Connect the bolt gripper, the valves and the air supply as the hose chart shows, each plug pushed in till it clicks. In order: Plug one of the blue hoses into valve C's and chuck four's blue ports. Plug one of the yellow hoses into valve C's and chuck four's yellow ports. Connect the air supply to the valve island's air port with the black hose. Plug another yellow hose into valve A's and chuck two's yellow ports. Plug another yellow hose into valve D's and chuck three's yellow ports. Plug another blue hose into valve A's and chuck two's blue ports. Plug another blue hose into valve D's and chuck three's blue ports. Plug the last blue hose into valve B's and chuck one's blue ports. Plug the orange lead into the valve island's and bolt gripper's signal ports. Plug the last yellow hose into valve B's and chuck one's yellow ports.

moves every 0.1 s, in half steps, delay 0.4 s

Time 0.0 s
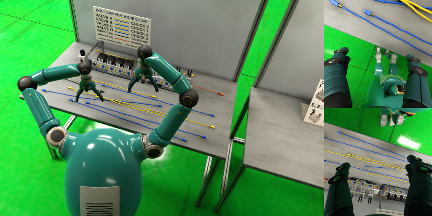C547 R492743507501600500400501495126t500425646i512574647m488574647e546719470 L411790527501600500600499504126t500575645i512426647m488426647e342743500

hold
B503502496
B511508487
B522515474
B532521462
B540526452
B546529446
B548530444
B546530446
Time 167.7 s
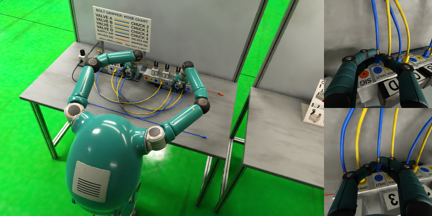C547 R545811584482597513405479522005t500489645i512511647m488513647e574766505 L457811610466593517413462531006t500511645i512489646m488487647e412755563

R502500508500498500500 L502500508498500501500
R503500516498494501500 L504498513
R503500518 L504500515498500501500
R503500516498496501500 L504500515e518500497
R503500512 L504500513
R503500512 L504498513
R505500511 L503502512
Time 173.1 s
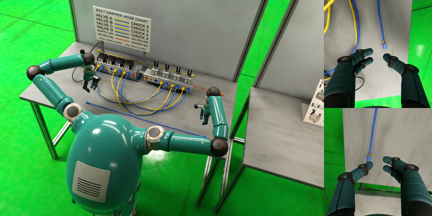C547 R585799502498600503509497600022t500480645i512519646m488519646e585760426 L402799556496600499453497412023t500520645i512481646m488481646e335754528

R500506500500502500500
hold
R500500500
hold
hold
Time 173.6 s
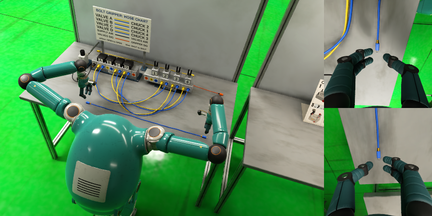C547 R589806496500600500527500596022t500480645i512519646m488519646e583761422 L398806553500600500471500404023t500520645i512481646m488481646e330758522

hold
R497520503499500496500 L504520501501500504500
R492540507497502490500 L510540499502500508500
R492554507495502491500 L511554501501500510500
R493556506498502492500 L511556501503500510500
R497550503498500494500 L506548500
R498540501 L502538499
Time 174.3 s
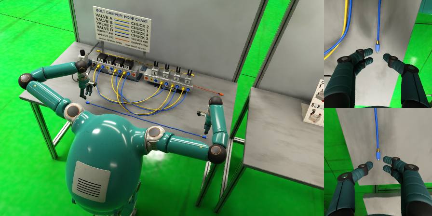C547 R588810497503600500528500596022t500480645i512519646m488519646e583761422 L399810552497600501471500404023t500520645i512481646m488481646e331758524

R500528500 L498528501
R500518500 L500518500
hold
R500502500
hold
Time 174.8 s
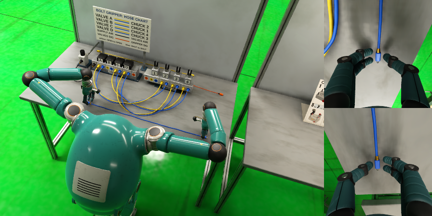C547 R587821497507600498528500596022t500480645i512519646m488519646e583760423 L400821553493600502471500404023t500520645i512481646m488481646e333758528

hold
Rt500505500i500496500m500496500 Lt500495500i500504500m500504500
hold
Rt500505500m500496500 Lt500495500m500504500
Rt500505500i500496500m500495500 Lt500495500i500504500m500505500
Rt500505500i500496500 Lt500495500i500504500
Rt500505500m500495500 Lt500495500m500505500
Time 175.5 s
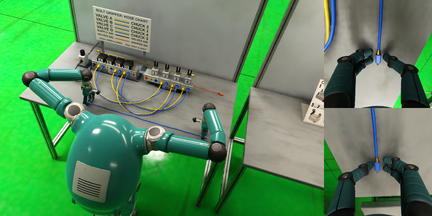C547 R587823497507600498528500596018t500482645i512518646m488518646e583760423 L400823553493600502471500404019t500518645i512482646m488483646e333758528

Rt500499500i500496501m500501500 Lt500501500i500504501m500499500
Rt500502499i500499500m500498499 Li500504501
Rt500510496i500495498m500492497 Lt500498499i500500499m500503499
Rt500518491i500490495m500486494 Lt500488496i500504498m500509497
Rt500522489i500485493m500483493 Lt500481491i500509495m500515494
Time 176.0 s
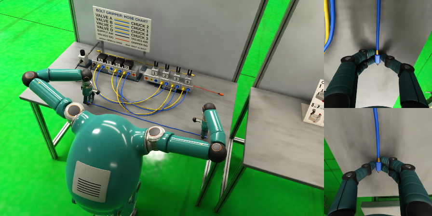C547 R587823497507600498528500596009t500487646i512513646m488514647e583760423 L400822553493600502471500404009t500513646i512487646m488487647e333758528

Lt500478489i500515494m500517493
Rm500483493
hold
Li500514494
L500502500
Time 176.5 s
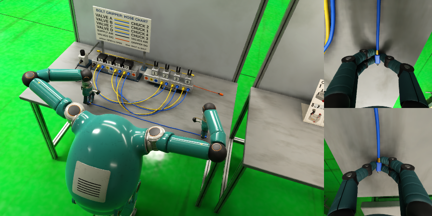C547 R587823497507600498528500596006t500490645i512512646m488513647e583760423 L400823553493600502471500404006t500511645i512488646m488487647e333758528

hold
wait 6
R485486504500496500500 L500486500500502500500
R469468509500492500500 L500470500500508500500
R456450515500482500500e509506516 L501452502501518498500
R450436521500474500500e514508525 L501442502501526498500
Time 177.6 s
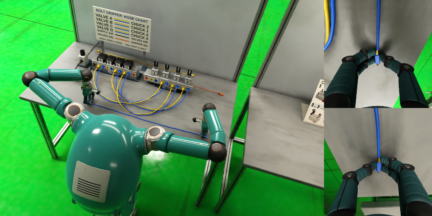C547 R587823497507600498528500596006t500490645i512512646m488513647e583760423 L400823553493600502471500404006t500511645i512489646m488487647e333758528

R446426528500470500500 L504432505501530498500
R443424533499468502500 L505430511501532498500
R441426542499468502500 L508430519501532498500
R442432550500468500500 L510432526501530498500
R440440559500470500500 L512438534501530498500
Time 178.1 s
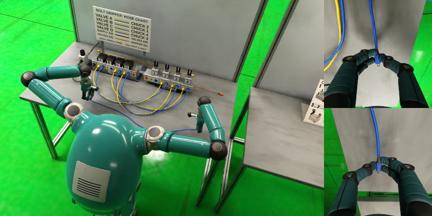C547 R577811501508600500514499599006t500490645i512512646m488513647e585761427 L400812553495600504457502410004t500509644i512491645m488487647e333757526

R440448565499470502500 L514444542501530498500
R440458574498470501500 L517452551503530497500
R439466578500468500500 L519460559503530497500e528478523
R441474582500468500500e482480603 L521470565501530498500
R441480582501470502500e474478597 L523478566503530497500
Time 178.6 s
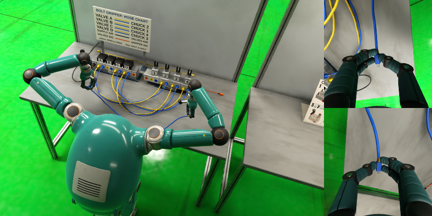C547 R559791516507600501482500598006t500490645i512512646m488513647e589756452 L403792561500600506431504428003t500509644i512491645m488487647e337753530

R441486584501470502500 L524488568503530495500
R442494586502470499500 L523494570503530495500
R442498588502470499500 L523500570503530497500
R442502588501470502500e451484581 L525506570503530497500
R442508588501468502500e448482571 L524512568503530497500
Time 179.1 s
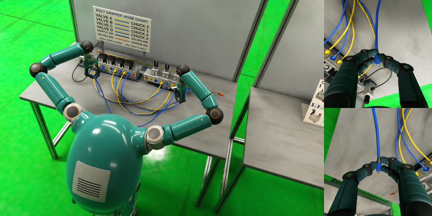C547 R544785535506600502457501590006t500490645i512512646m488513647e585752475 L408785576504600507415507448003t500509644i512491645m488487647e343748536

R444510585502468499500e445490570 L522518567503530497500
R444516587502470499500e444502571 L522524567505530496500
R446522587502470501500 L521530565503530497500
R448530586502470501500 L520536561503532497500
R449534584502468499500 L519540557503532497500
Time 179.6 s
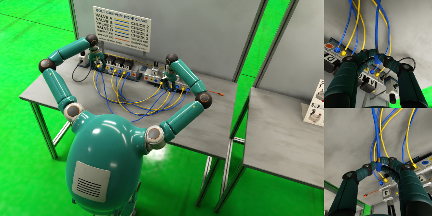C547 R528785558505600503433501574006t500490645i512512646m488513647e573749498 L415786595509599506404511473003t500509644i512491645m488487647e353748545

R453544580502468499500 L518548553503530497500
R455552576502470501500 L515554546503530497500
R467560564502470501500 L511556536503530497500
R475562551502470499500 L508552527503530497500
R487556535502474499500e476524519 L505542517503526497500e507518508
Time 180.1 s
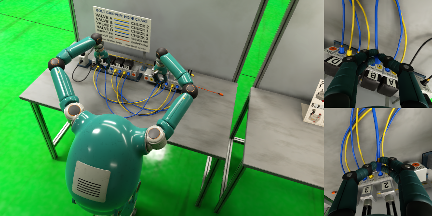C547 R512794583503600505413501549006t500490645i512512646m488513647e552753520 L420797613514599504401514505003t500509644i512491645m488487647e364753555

R494546521502478499500 L503534512503522497500e504512505
R498530509501486502500 L504522505501514498500e500506500
R501518504501492502500 L501512502502506499500
L501504502502502499500
hold
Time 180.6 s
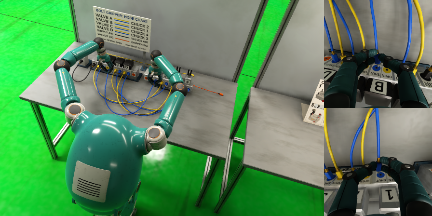C547 R506808595502600506403501526006t500490645i512512646m488513647e543761527 L422810620518598502406516530003t500509644i512491645m488487647e367759558

R500500500
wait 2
L501498504492506502500
R501500502 L503498510485512504500
R502500508498498501500 L504498513481514506500
R502500514498496501500 L504500513481514508500
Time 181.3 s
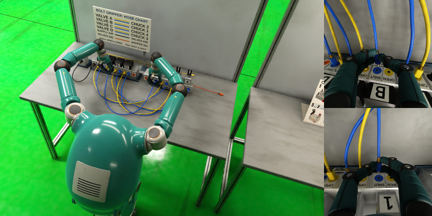C547 R506811596501600506402500522006t500490645i512512646m488513647e543762528 L423811620519598502407517533003t500509644i512491645m488487647e367759559

R503500518498496501500 L504500515487512506500
R504500515 L506500515492508502500
R504500513 L504498513
R504498513 L503500512
R503500512502498499500 L503500512
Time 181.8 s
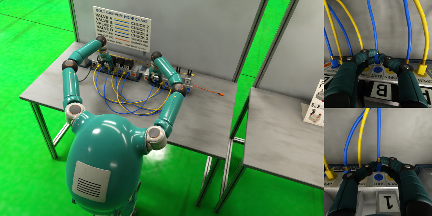C547 R506811597501600505402500521006t500490645i512512646m488513647e541763528 L423811622515598488410518539003t500509644i512491645m488487647e379761563

R504500513 L503500512502500501500t500488494i500509496m500514494
R504500515504500499500 L504500513
R505500517 L504502513502500499500t500507505i500497503m500498503
L503502510502500499500t500505505i500499503m500500503
R501502502500500500500 L501502502500500500500
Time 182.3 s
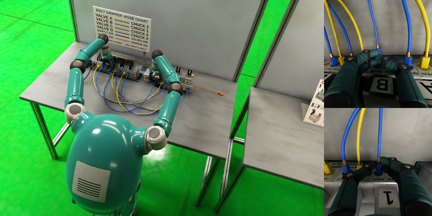C547 R507811600501600505402500519006t500490645i512512646m488513647e537763530 L424811625513598484411519542000t500500640i512495643m488496644e389763566

R501502502 Lt500502501i500499500m500501499
Lt500492496i500507497m500508496
Lt500484491i500513494m500514493
Lt500481489i500515493m500516492
Lt500483490
